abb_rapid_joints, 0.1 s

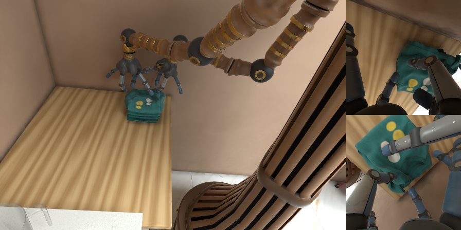R joints -22 10 6 88 9 -81 58, 664 -21 132, 24 24 -94, 73 -68 1, 49, tips 0 -34 179, 146 0 158, 0 34 179, -146 0 158. L joints -34 40 48 54 -30 -84 101, 767 102 127, 0 2 -100, 24 -97 -2, 40, tips 0 30 179, 146 0 158, 0 -29 178, -146 0 157. Torso joints 636. Camera -48 805 827, 44 -64 -63, -76 -64 12
T_ROB_R: MoveAbsJ [-21.6,10.2,5.9,88.2,8.7,-80.9,58.4], vmax, fine, tool0;
T_ROB_R: g_MoveTo 49.2;
T_ROB_R: Set_thumb [0.0,-34.5,179.0];
T_ROB_R: Set_index [145.7,0.1,157.5];
T_ROB_R: Set_middle [-0.1,34.3,178.5];
T_ROB_R: Set_ring [-145.6,0.0,157.6];
T_ROB_L: MoveAbsJ [-33.6,40.3,47.5,53.7,-29.7,-84.2,100.6], vmax, fine, tool0;
T_ROB_L: g_MoveTo 39.7;
T_ROB_L: Set_thumb [0.0,29.8,178.7];
T_ROB_L: Set_index [145.6,0.0,157.7];
T_ROB_L: Set_middle [-0.3,-29.5,178.4];
T_ROB_L: Set_ring [-145.9,0.1,157.5];
Set_torso [635.9];

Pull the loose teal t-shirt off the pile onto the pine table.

T_ROB_R: MoveAbsJ [-21.6,10.2,5.9,86.6,8.6,-78.9,58.1], vmax, fine, tool0;
T_ROB_R: g_MoveTo 49.0;
T_ROB_R: Set_thumb [0.0,-33.7,179.0];
T_ROB_R: Set_index [145.9,0.1,157.3];
T_ROB_R: Set_middle [-0.1,34.4,178.5];
T_ROB_R: Set_ring [-145.4,0.0,157.9];
T_ROB_L: MoveAbsJ [-33.3,40.6,47.4,52.4,-30.4,-83.4,102.2], vmax, fine, tool0;
T_ROB_L: g_MoveTo 38.6;
T_ROB_L: Set_thumb [0.0,28.3,178.2];
T_ROB_L: Set_index [145.6,0.0,158.1];
T_ROB_L: Set_middle [-0.3,-27.7,178.0];
T_ROB_L: Set_ring [-144.9,0.1,157.9];
